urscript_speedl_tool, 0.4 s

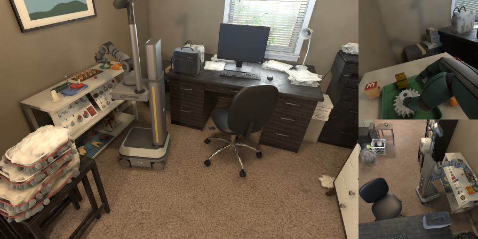R -791 787 2284, -42 60 68, 85 0 53, 23, tips 12 15 105, 12 65 106, 6 36 62. Base. Camera 1644, 0 56 83, 100 0 0

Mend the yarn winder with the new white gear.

speedl(in_tool([-0.018, -0.001, 0.065, 0.00, 0.00, 0.00]), a=5)
rq_move(180)
set_thumb([0.000, 0.000, 0.000])
set_index([0.000, 0.000, 0.000])
set_middle([0.000, 0.000, 0.000])
set_base([0.000, 0.000, 0.000])
